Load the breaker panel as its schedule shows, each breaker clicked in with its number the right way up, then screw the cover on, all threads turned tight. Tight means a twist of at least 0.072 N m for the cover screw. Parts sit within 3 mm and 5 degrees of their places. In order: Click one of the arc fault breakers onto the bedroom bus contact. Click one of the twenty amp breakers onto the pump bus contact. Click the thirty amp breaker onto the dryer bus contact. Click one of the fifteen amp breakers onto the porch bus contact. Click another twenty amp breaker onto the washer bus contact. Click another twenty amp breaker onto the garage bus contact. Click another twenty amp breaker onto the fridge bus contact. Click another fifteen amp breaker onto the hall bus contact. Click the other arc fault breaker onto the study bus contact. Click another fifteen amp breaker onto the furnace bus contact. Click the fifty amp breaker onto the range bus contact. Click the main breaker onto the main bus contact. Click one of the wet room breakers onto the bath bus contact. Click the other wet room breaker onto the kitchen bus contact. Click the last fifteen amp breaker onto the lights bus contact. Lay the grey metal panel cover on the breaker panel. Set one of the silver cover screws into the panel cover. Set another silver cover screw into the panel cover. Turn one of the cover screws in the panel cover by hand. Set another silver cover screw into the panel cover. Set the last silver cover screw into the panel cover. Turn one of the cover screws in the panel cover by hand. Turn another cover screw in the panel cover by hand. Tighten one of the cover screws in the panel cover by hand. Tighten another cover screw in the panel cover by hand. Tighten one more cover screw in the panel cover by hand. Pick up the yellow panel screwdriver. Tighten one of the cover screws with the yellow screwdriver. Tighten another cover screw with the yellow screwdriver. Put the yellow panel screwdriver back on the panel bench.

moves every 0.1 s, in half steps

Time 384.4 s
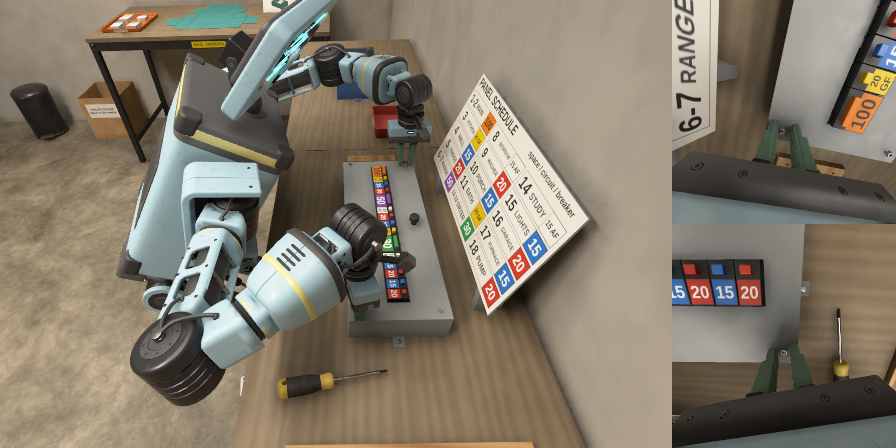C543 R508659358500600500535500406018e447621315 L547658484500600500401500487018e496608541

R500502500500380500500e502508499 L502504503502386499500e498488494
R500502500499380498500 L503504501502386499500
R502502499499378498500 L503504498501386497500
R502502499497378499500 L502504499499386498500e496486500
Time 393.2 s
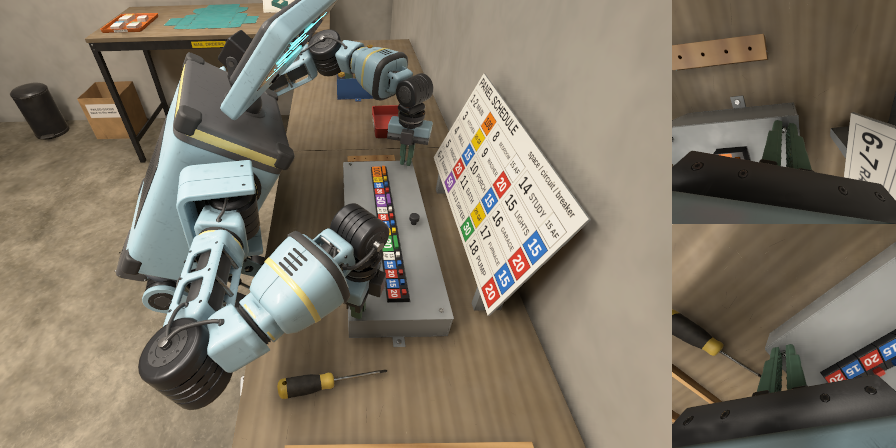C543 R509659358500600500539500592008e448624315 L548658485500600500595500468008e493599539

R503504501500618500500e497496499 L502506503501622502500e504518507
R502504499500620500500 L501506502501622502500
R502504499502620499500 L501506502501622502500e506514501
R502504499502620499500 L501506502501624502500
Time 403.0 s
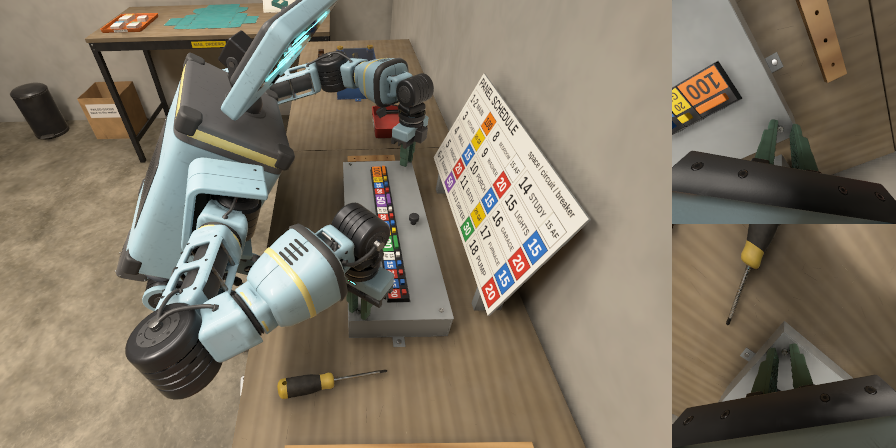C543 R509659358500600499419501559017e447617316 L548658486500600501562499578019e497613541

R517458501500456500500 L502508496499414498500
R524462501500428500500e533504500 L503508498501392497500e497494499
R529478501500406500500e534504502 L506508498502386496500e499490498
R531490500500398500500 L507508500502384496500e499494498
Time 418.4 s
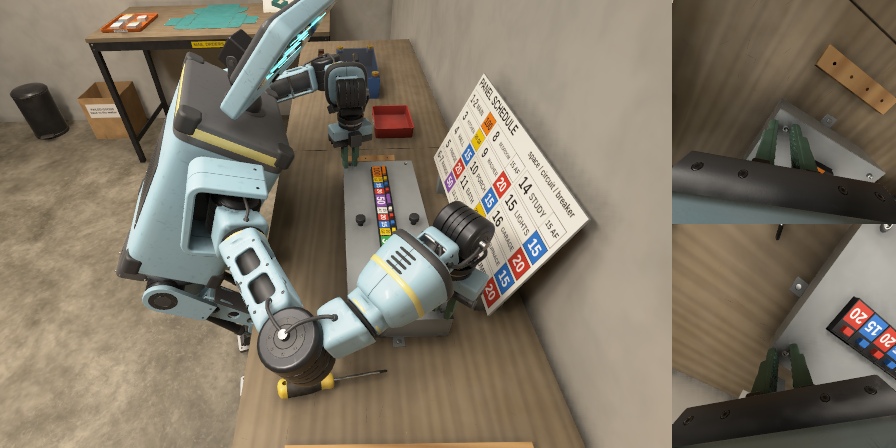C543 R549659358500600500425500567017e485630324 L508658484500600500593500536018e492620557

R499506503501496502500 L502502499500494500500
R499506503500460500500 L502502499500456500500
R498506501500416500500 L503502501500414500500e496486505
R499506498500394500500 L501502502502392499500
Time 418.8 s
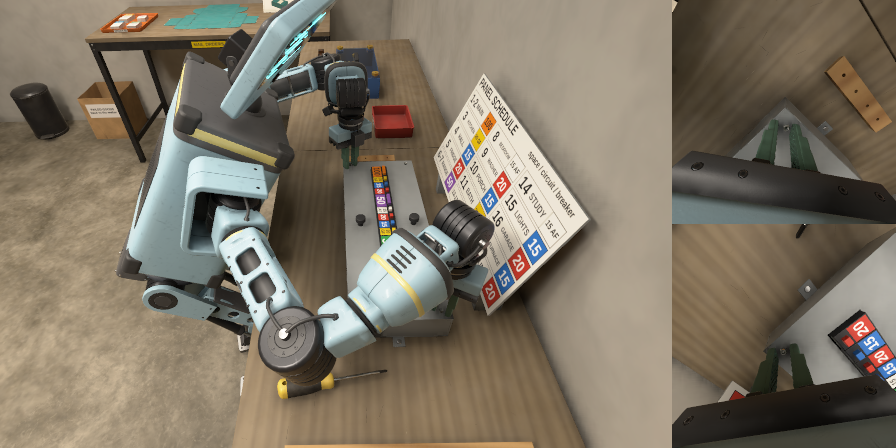C543 R549659359500600500409500541018e485630324 L508658484500600500578501563018e492619557

R500506496499388498500 L499504503502386499500
R500508496499386498500 L500502500502386499500e496484505
R501508494497386499500 L504504500502386499500
R503508493497386499500 L505504497502386499500
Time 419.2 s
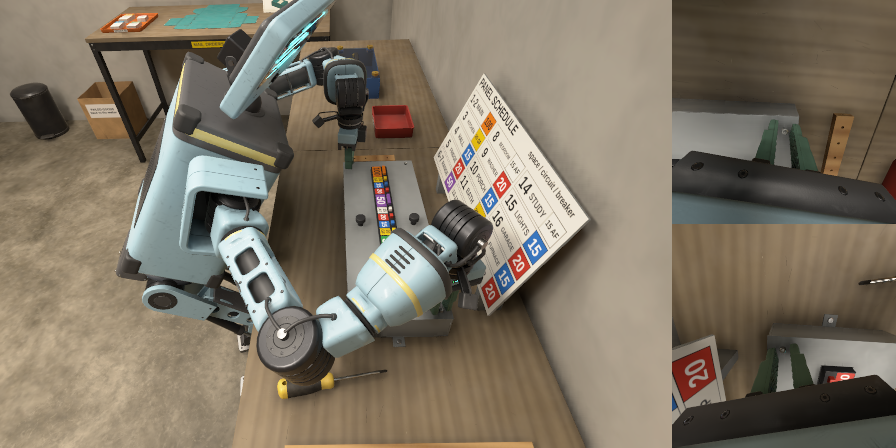C543 R548659359500600501408500461018e485631324 L507658484500600500506500600018e491615558

R503508493499386498500 L506504498502386499500e496480500
R504508495499386498500e495494496 L504504500502386499500
R507508496498386497500 L506504501502386499500
R508508497499386498500 L507504503502386499500
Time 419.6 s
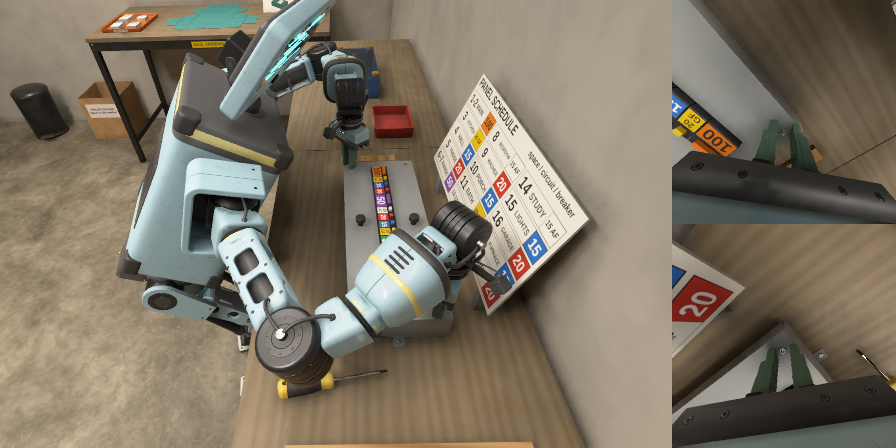C543 R548659358500600500458500409017e485630324 L507658484500600500438500578018e490611558

R506508498499386498500 L505504504503386501500e494478502
R506506498501386497500 L504504502503386501500
R507506500501386497500 L506504501502386499500
R507506500499384498500 L506504501502386499500e493476500
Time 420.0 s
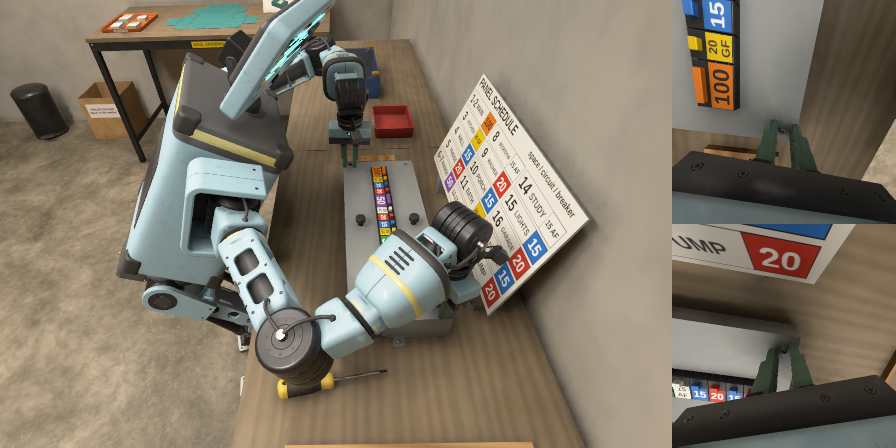C543 R548659358500600500548501412017e485630324 L507658484500600500400500497018e489607558

R506506501499384498500 L504504502502386499500
R506506501501386497500 L502504503500386500500
R506506501501386497500 L502504503500386500500e492476498
R504506500499386498500 L503504501502386499500
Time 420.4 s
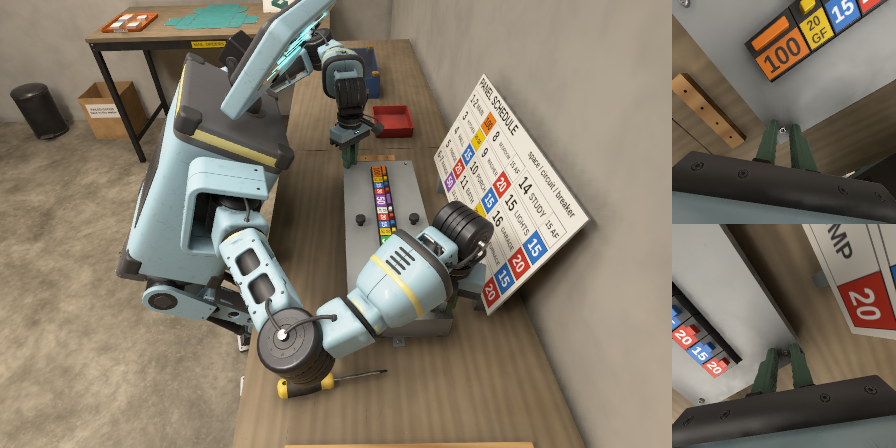C543 R549659359500600501597500477018e485631324 L508658484500600499436500424018e487602558

R502508496497386499500 L500504500503386501500e491470494
R502508496499386498500 L504504500502386499500
R504508495499390498500 L506504498502386499500
R506508494499428498500 L506504498502386499500e490472492
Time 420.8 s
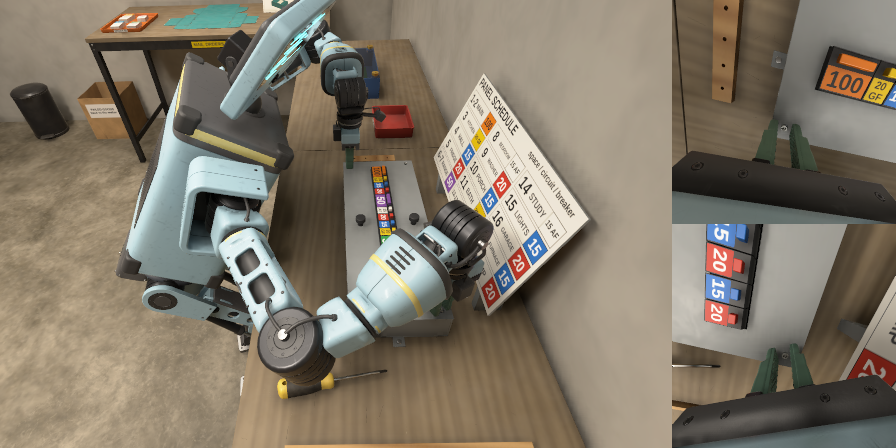C543 R548659359499600501583500556018e485631324 L507658484500600500513500401018e485596557

R506508494499472498500e495492496 L506504498502386499500
R505508497499494498500e493494497 L506504501502386499500
L506504501500390500500
R505506497 L506504501500428500500
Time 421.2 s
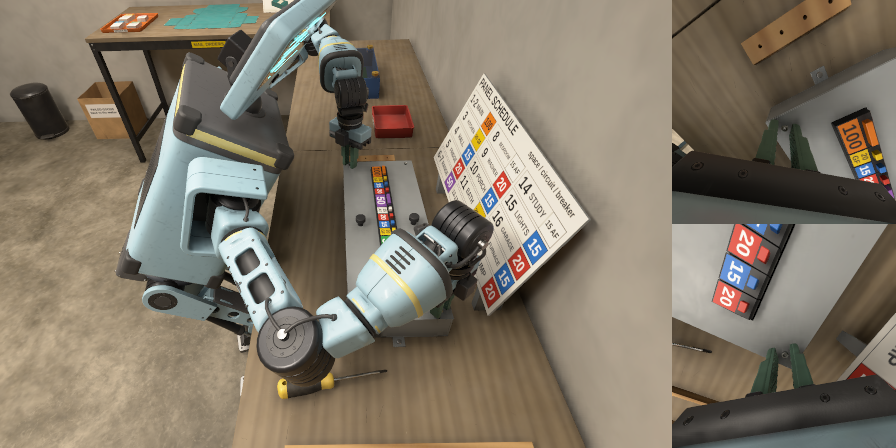C543 R548659359499600500575500566018e485631324 L507658484500600500582500442017e483589555

L506504501500472500500
hold
hold
R505506497501502497482 L505504504502500499483
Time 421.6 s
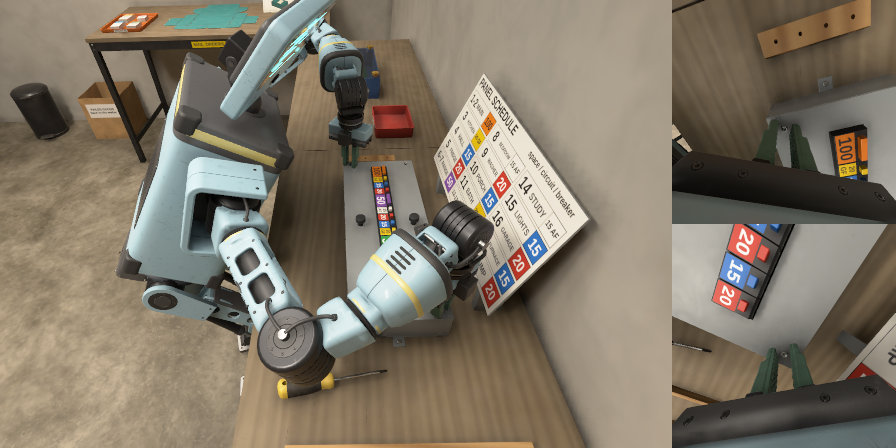C543 R548659358499600500575500566018e485631324 L508658484500600499588500453018e482589555

R506506498501508497500 L505504504502508499500
R507506500501546497500 L502504503503548501500
R503508498500590500500 L504504502501590502500e510524505
R503508498501612502500 L504504502501610502500
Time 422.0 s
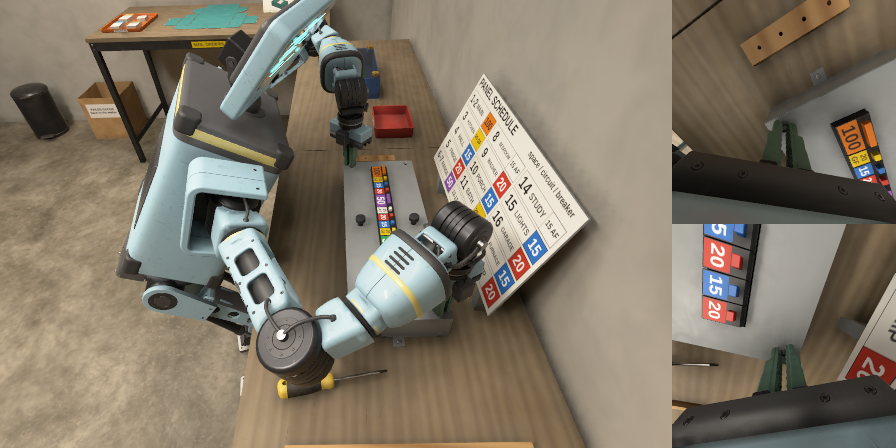C543 R549659358501600500592499539007e485631324 L508658484500600500569500428008e483591556

R503508498501616502500 L504504502501616502500e512528507
R503506498501616502500 L504504502501616502500
R503506498501616502500 L504504502501616502500
R503508498503616501500 L503504501501616502500e509526506
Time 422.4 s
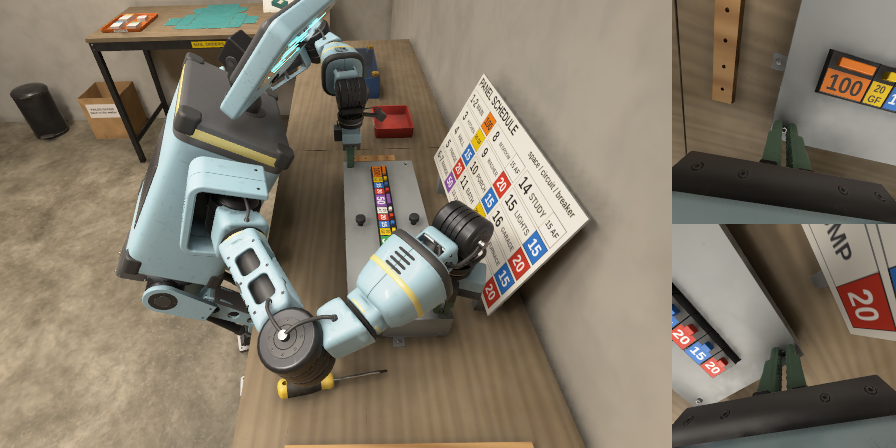C543 R549659358501600500591500458007e485631324 L508658484500600500493500400008e486598558

R502506499503616501500 L503506501501616502500
R502508499501616502500 L503506501501616502500
R502508499501616502500e496494498 L503506501501616502500e509528504
R502506499501616502500 L503506501499616503500
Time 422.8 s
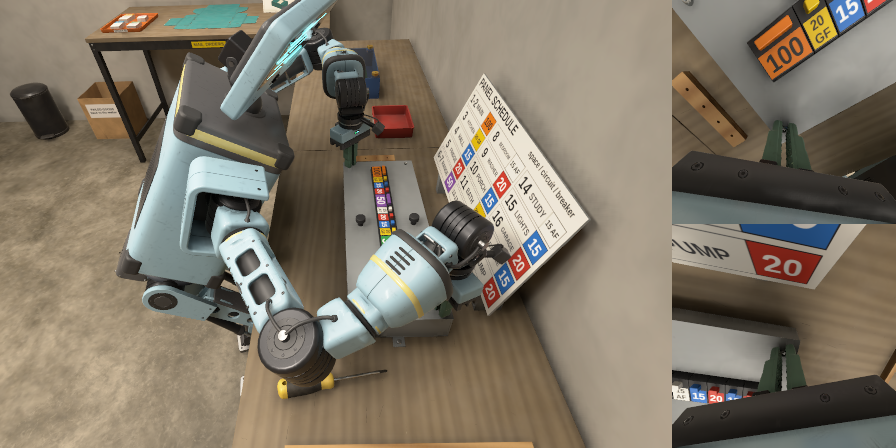C543 R549659358501600500530500405007e485631324 L508658484500600500422501438008e487603558

R502506499503616501500 L503506501499616503500e507524503
R502506499503616501500 L503506501499616503500
R500508500503616501500 L503506501500618500500
R500508500503616501500 L503506501500616500500e506522501
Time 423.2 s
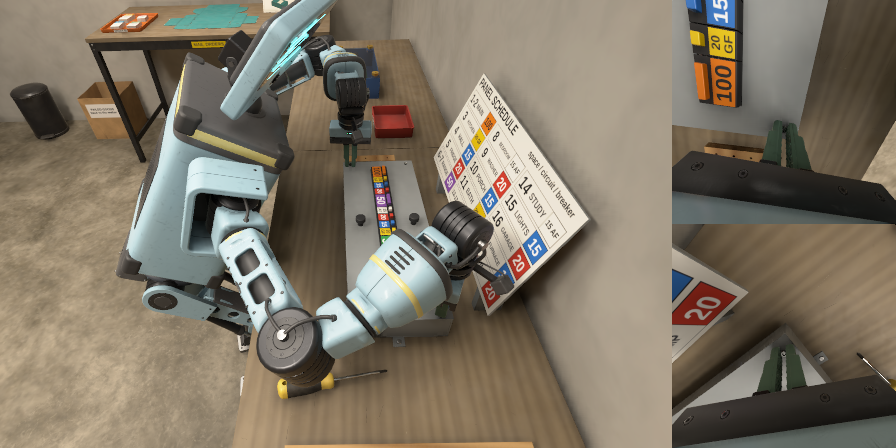C543 R549659358501600500449500414007e485631324 L508658484500600500401500517008e489608558

R501508502503616501500 L503506501499616503500
R501508502504616502500 L502506499499616503500
R501508502504616502500 L502506499501616502500e506522498
R501508502501616502500e499496498 L502506499501616502500
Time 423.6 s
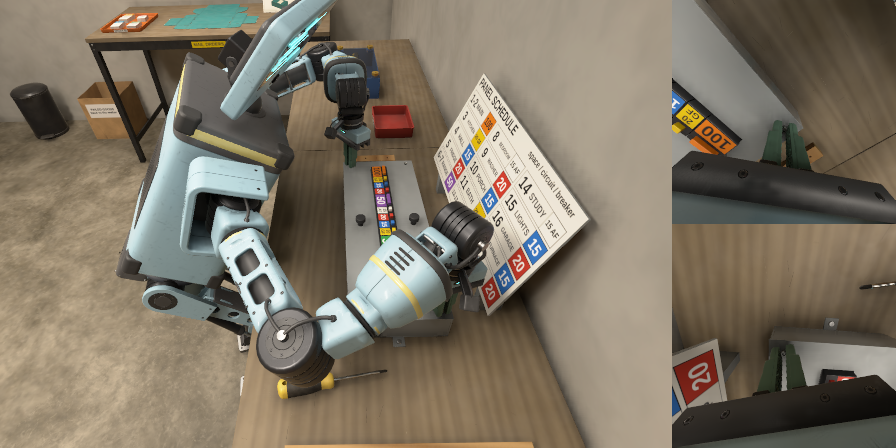C543 R549659358501600500402501480008e485631324 L508658485500600500446500584008e490612558

R503506501501616502500 L502506499499616503500
R503506501503616501500 L502506499499616503500e504520500
R503506501503610501500 L502506499499616503500
R503506501502572499500 L502506499499618503500
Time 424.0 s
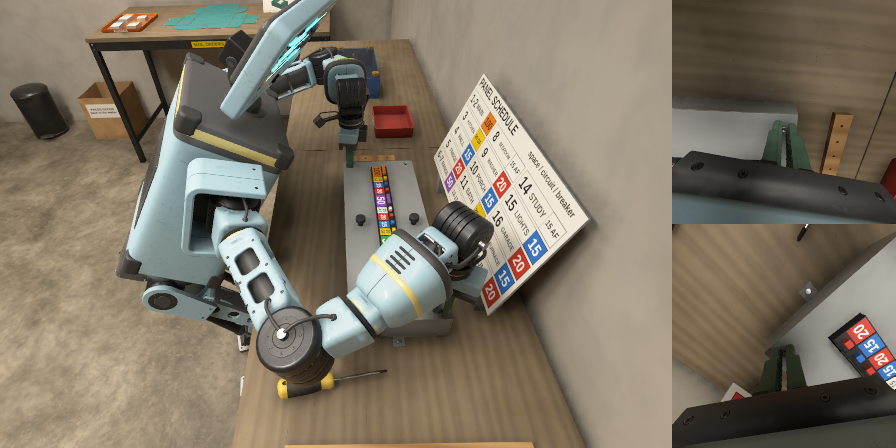C543 R549659358500600500418500558008e485630324 L508658485500600500526500597008e491616558

L502506499499618503500e503516498
L502506499501616502500
L502506499501608502500
L502506499499570503500
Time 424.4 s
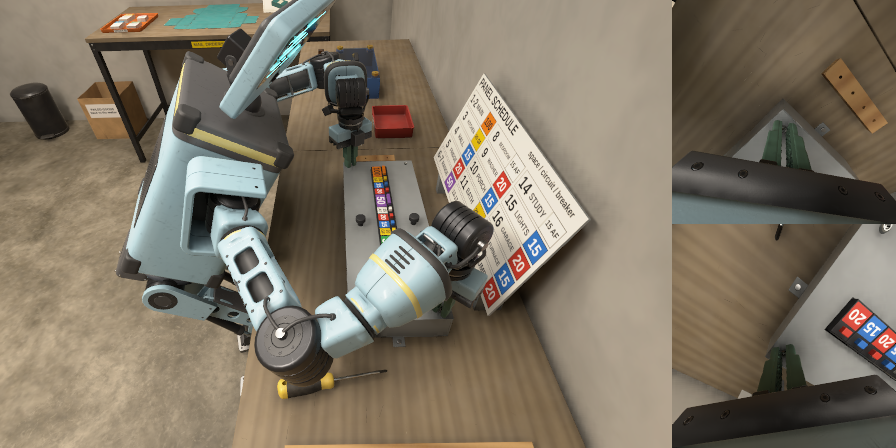C543 R549659358501600500425500566007e484630324 L508658485500600501588499547008e491619557

L502506499498528501500
hold
hold
R504506502500502500512 L502506499500502500510
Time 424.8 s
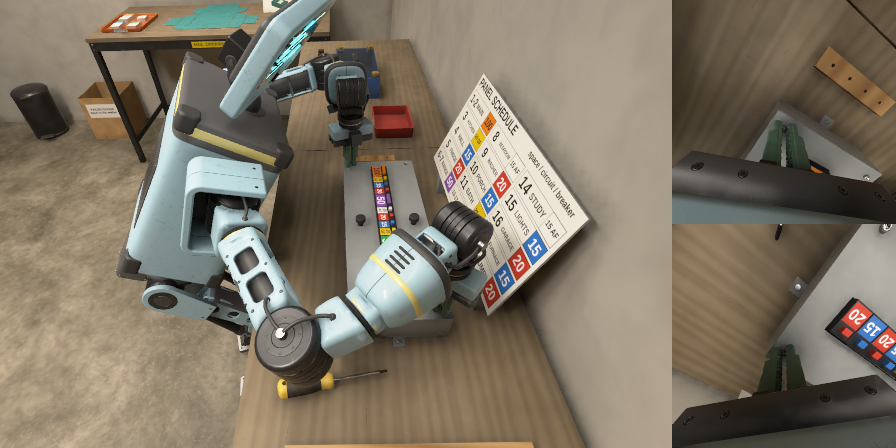C543 R549659358501600500425500566007e484630324 L508658485500600500593500537008e492620558

hold
hold
hold
hold
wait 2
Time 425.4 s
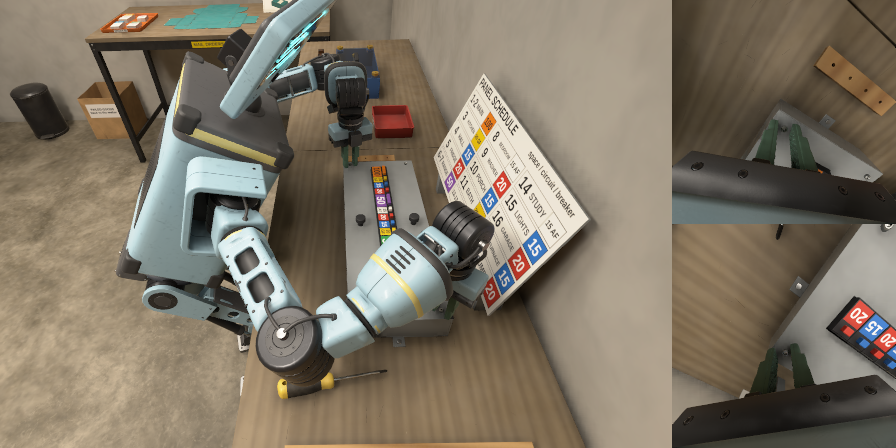C543 R549659358501600500426501567019e485630324 L508658484500600500593500536018e492620558

hold
R500494500 L503506501500474500500
R499470498 L503506501502428499500e498488501
R492452484 L501506502502394499500
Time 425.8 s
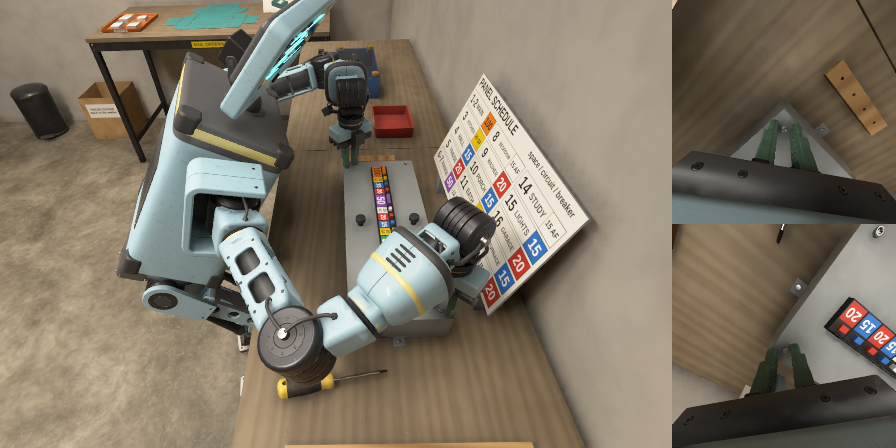C543 R549655357501600500426500567019e485629324 L508658485500600501576500565018e491619558

R481454462500502500500 L503506501502382499500
R475466445 L506506498501380497500e498482501
R473482443 L506506498502380496500
R480492458 L507506500502378496500
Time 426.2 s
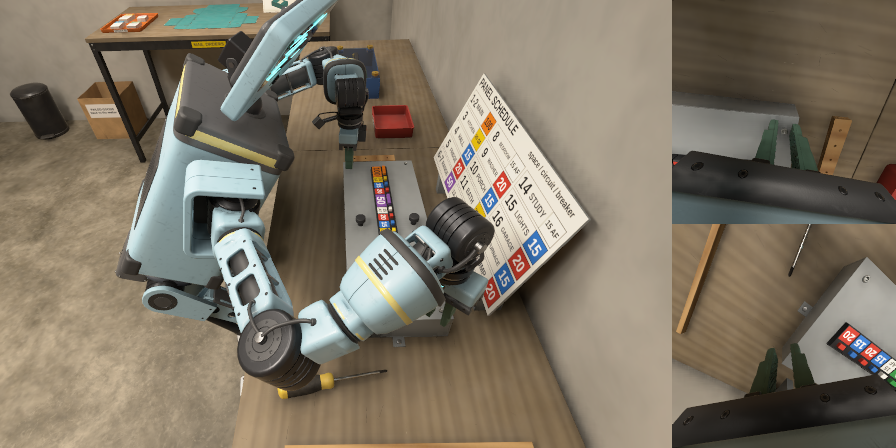C543 R543649348501600500426500567019e480628322 L507658484500600500510500600018e490615558

R493498481 L508506502502378499500e496480500
L507506503501378497500
L507506503501380497500
L505506504502380499500e496482498
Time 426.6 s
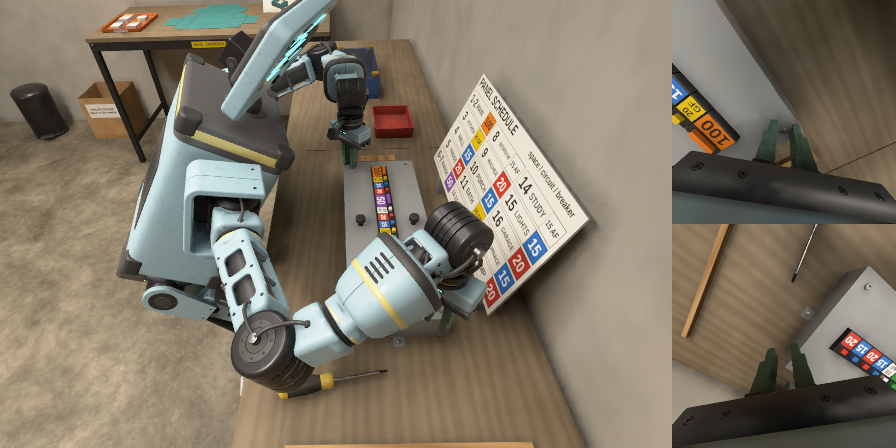C543 R542648345501600500426500567019e477627321 L508658484500600499422501563018e490611559

L503506505503378498500
L503506505503378498500
L504506507502378499500e493476500
L504506507502380499500e493476500
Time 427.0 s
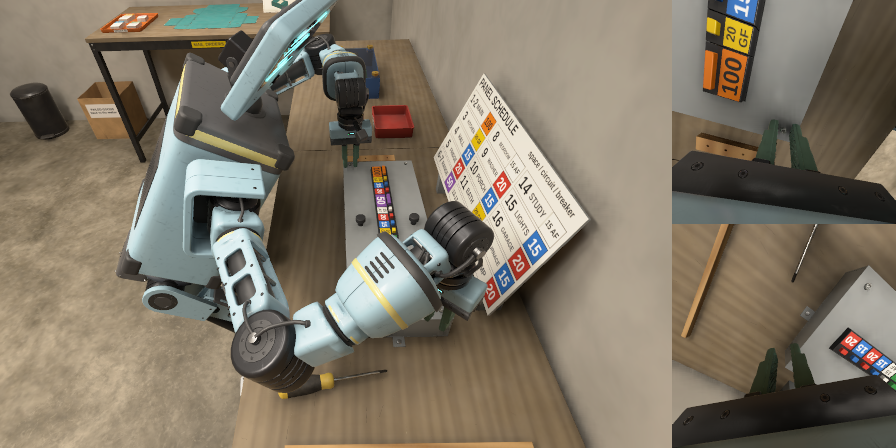C543 R542648346501600500426500567019e477627321 L508658484501600500402501479018e488606558

L503506505502380499500e493476497
L503506501502380499500
L504506500502380499500e494476494
L506508498501378497500
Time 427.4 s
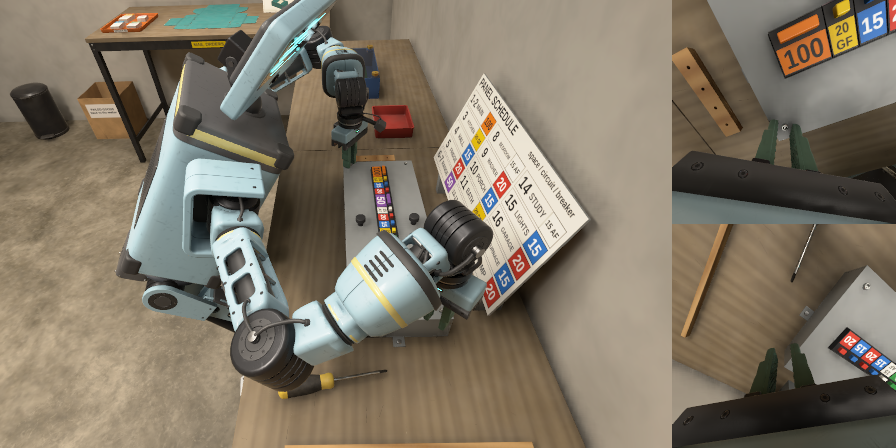C543 R542648346501600500426500567019e477627321 L507658485499600501453500412018e487601558

L508508497501378497500e491472494
L509508499501378497500e490470492
L510508501502380496500e492472491
L508508502502380496500e491474494
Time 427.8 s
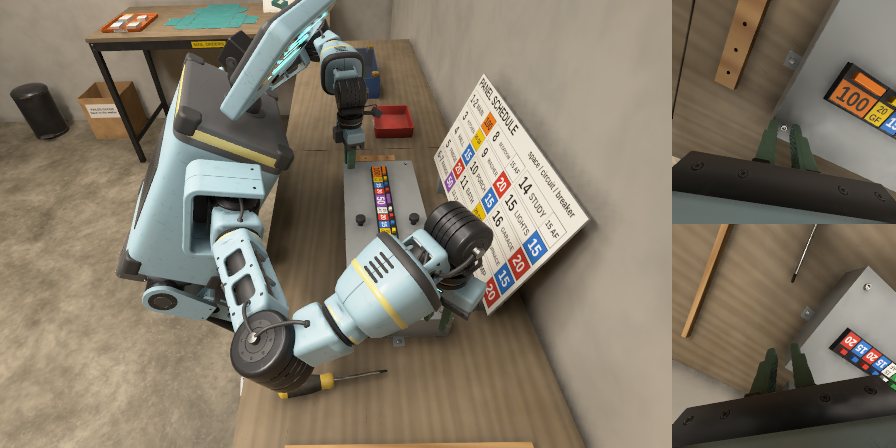C543 R542648345501600500426500567019e477627321 L507658484500600500538500407018e485595557

L508508505502378496500e489470490
L506508506502404499500e491478494
L506508506502452499500e497490495
L508508505502486499500e501498497
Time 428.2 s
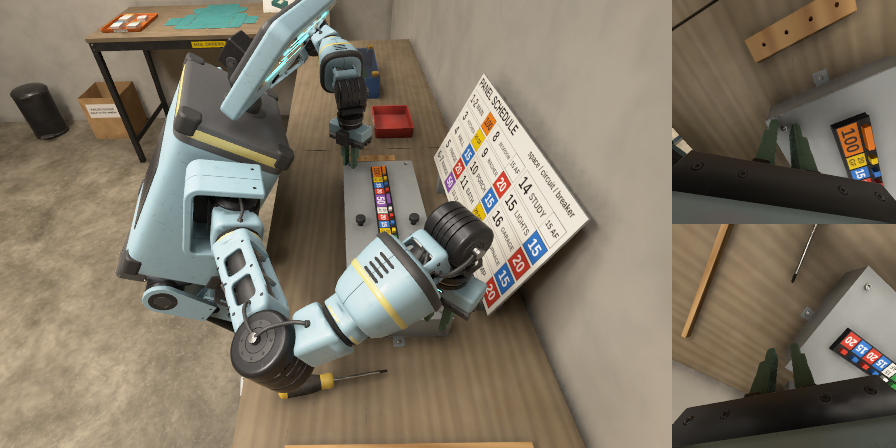C543 R542648345501600500426500567019e477627321 L507658484500600500580500440017e483590556

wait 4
R503502501
hold
hold
hold
L503506505503500501483
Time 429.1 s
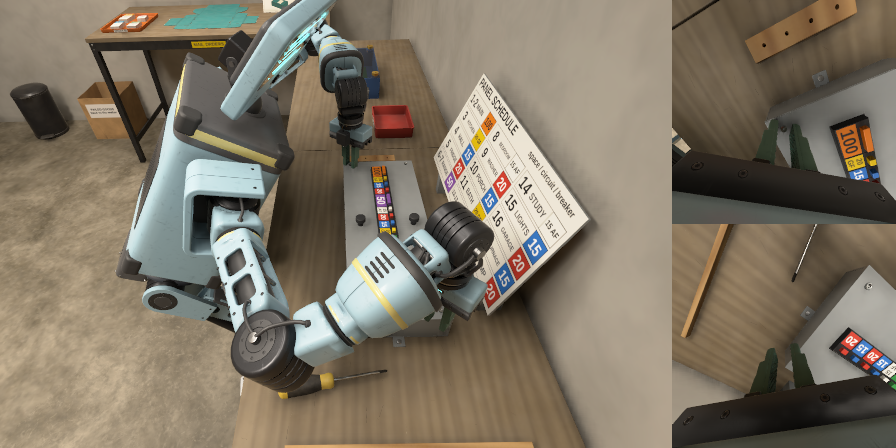C543 R542649345501600500426500567019e477627321 L508658484500600500580500441018e483590556

L503506505503508501500
L503508505503550501500
R501500502 L502508503501594502500e512526504
L502508503501616502500e513532506
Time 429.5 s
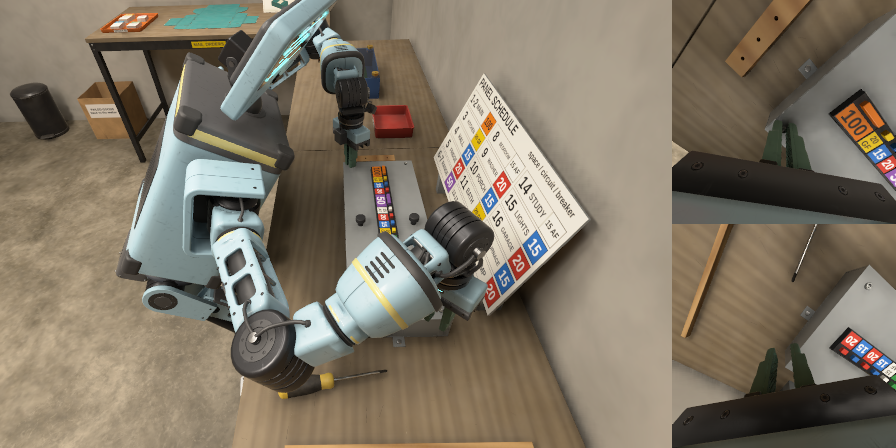C543 R543648346501600500426500567019e477627321 L508658484500600500547500412008e484593557

L501508502501620502500e513532506
L501508502501622502500e514534503
L499508503499624503500e510530505
L500508504499624503500e509530504
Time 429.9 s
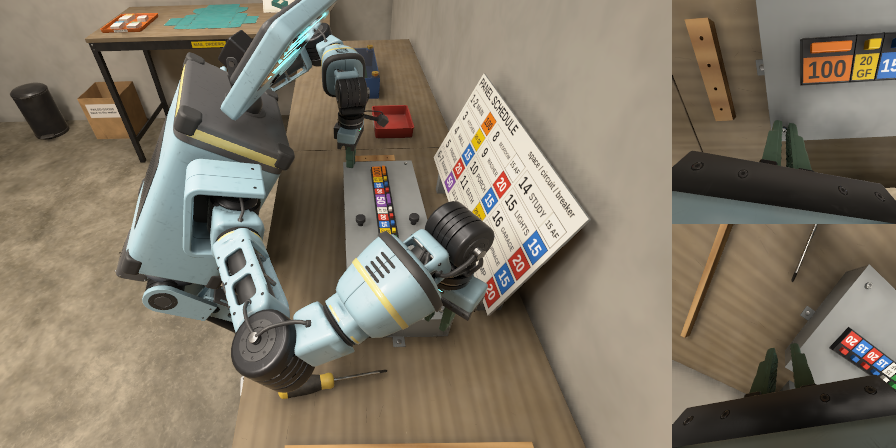C543 R543649346500600500426500567019e478627321 L508658484500600500462500407008e486599558

L500508504502622503500e509528504
L500508504502622503500e510528501
L500508504501622502500
L500508504501622502500
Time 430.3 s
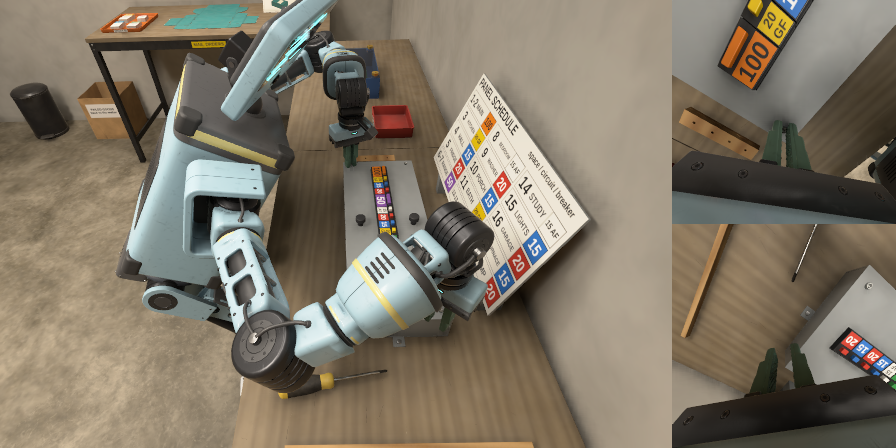C543 R543649345501600500426500567019e478627321 L508658484500600500405500470008e488604558

L502508506501622502500e508530502
L503508505501622502500e507526500
L503508505501622502500e506522501
L503508505501622502500e506522498
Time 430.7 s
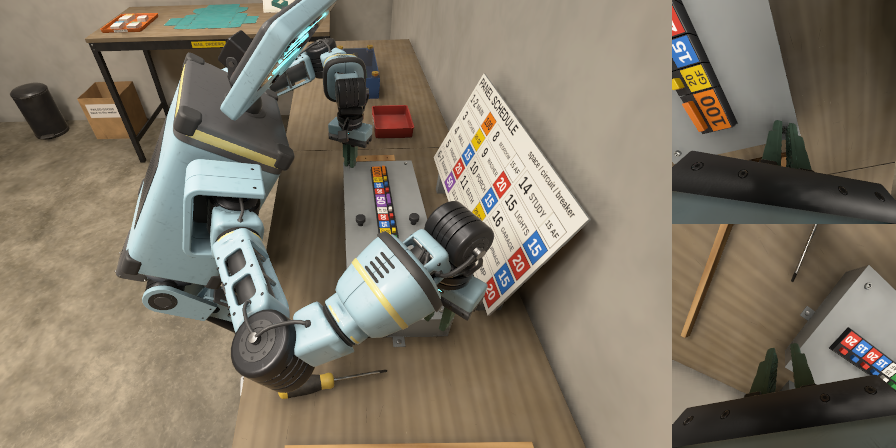C543 R542648346501600500426500567019e478627321 L508658484500600500416500554008e489609558

L503508505501622502500e506524498
L505508504501622502500e506524498
L505508504501622502500e507524496
L504508502501622502500e505522497
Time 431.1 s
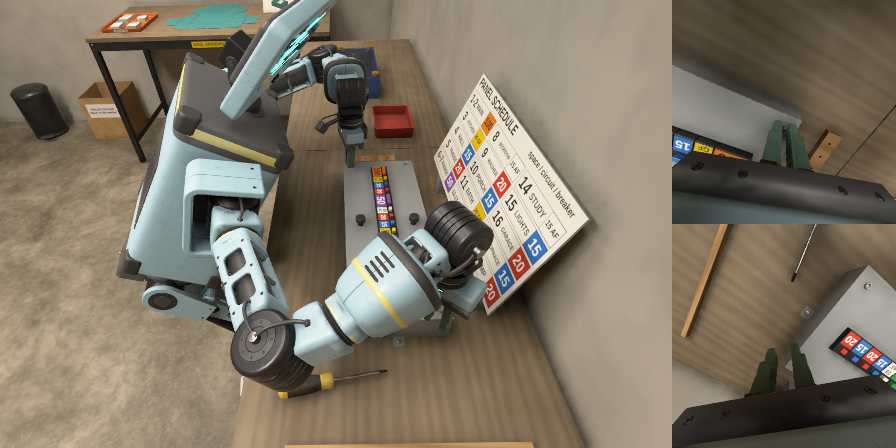C543 R542648346501600500426500567019e477626321 L508658485500600500488500599008e490614558

L504508502501622502500e505522497
L504508502499622503500e506522494
L506508501499622503500e506522494
L504508500499622503500e505522497
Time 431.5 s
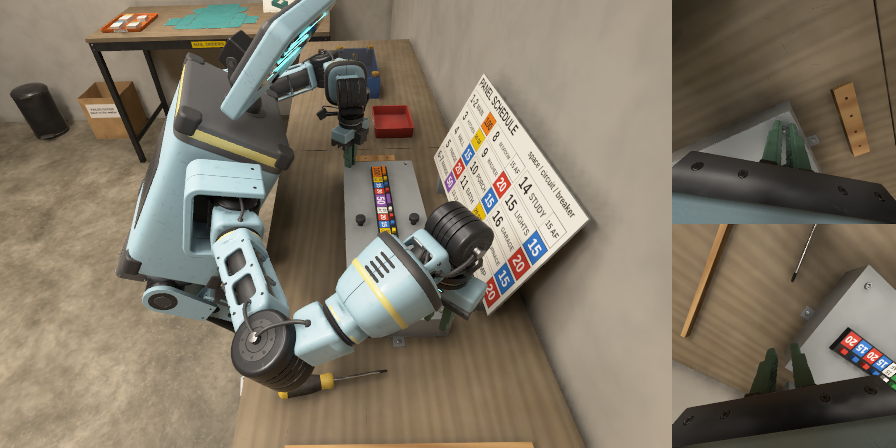C543 R542648346501600500426500567019e478627321 L508658485499600501569500572008e491618558

L504508500500614500500e503516498
L504508500500574500500e502510499
L503508501500530500500e502510499
Le502510499
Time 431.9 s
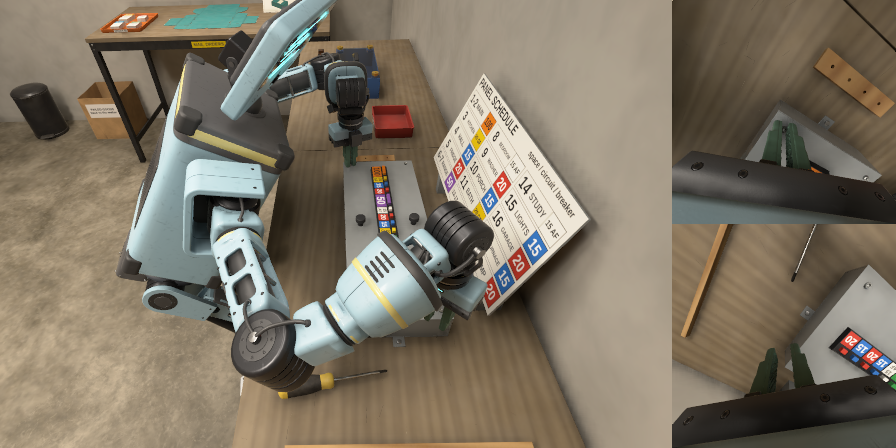C543 R542649346500600500426500567019e478627321 L508658485500600501593500537008e492619558

hold
hold
L502508499500500500510
hold
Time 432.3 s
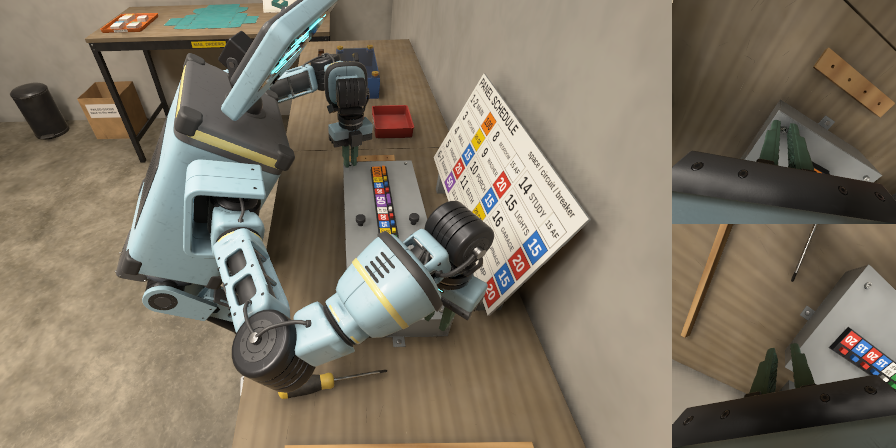C543 R542648346501600500426500567019e478627321 L508658485500600501593500537017e492620558

L503508501500502500500
L506508501
L504508500500494500500
L503508501502454499500
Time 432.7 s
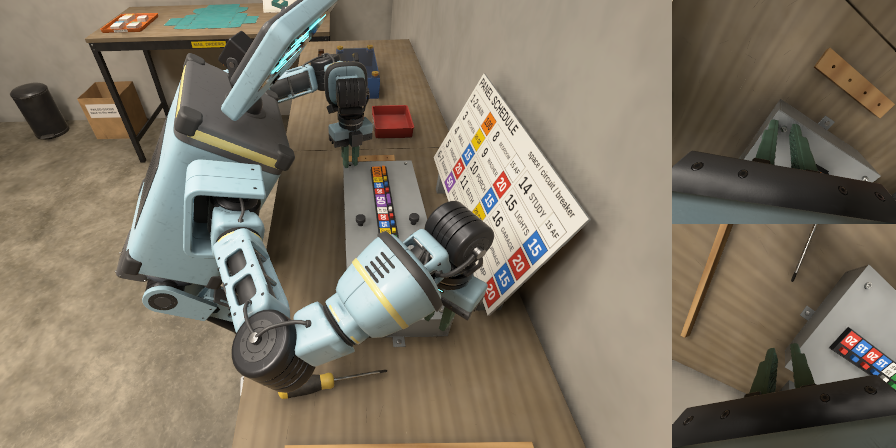C543 R543648346501600500426500567019e478627321 L508658485500600501591500542018e492620557

L503508501502410499500e498490501
L503508501501388497500e497486502
L506508498501384497500e497484502
L508508497501384497500e497484502
